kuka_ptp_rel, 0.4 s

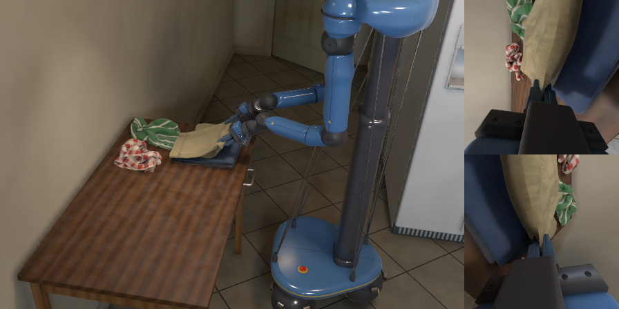R joints -27 -12 100 -33 -42 -47, 506 -89 899, 81 0 -59, 59 0 81, 8. L joints -27 -12 100 -34 -42 -47, 505 91 899, 81 0 -59, -59 0 -81, 10. Torso joints 780. Base. Camera 161 1937 2041, 13 -83 -54, -98 -18 3

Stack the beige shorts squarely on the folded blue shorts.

R: PTP_REL {A1 -2.38, A2 -2.03, A3 -3.05, A4 -8.62, A5 4.02, A6 10.00}
R: GRIP(5.9)
L: PTP_REL {A1 -2.42, A2 -1.85, A3 -3.34, A4 -8.85, A5 3.70, A6 10.15}
L: GRIP(5.5)
